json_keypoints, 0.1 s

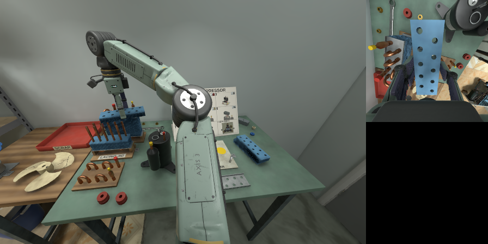R 618 412 248, 1 1 -100, -78 -63 -1, 55. Base. Head 17 33. Camera 242 26 493, 81 24 -54, 29 -96 0
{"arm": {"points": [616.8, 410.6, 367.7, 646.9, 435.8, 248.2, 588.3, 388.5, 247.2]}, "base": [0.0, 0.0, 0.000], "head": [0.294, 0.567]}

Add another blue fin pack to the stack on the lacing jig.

{"arm": {"points": [599.6, 463.7, 361.8, 629.8, 483.9, 242.3, 571.2, 446.3, 241.4]}, "base": [0.2, 0.0, 0.000], "head": [0.291, 0.568]}
